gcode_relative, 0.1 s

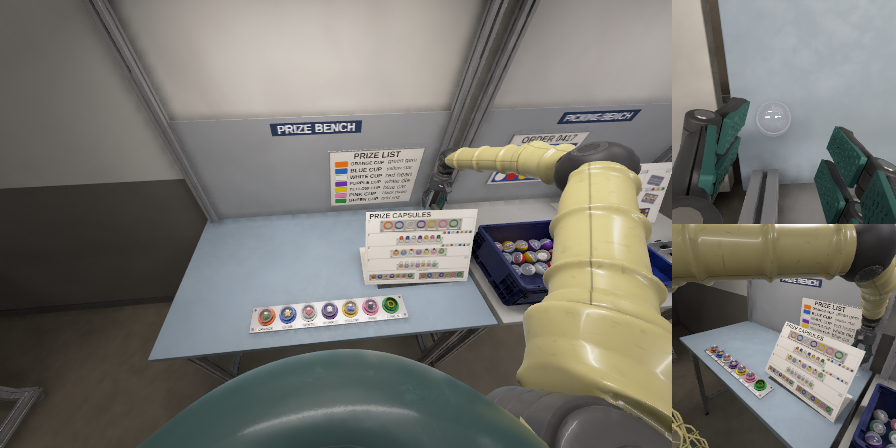R 861 -604 131, -2 1 -100, 40 92 0, 66. Base. Camera 131 -15 826, 69 -12 -72, -17 -99 0

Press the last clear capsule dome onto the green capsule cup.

G91 G1 X2.7 Y-3.8 Z-11.0 A0.0 B0.0 C-0.2 S66.1
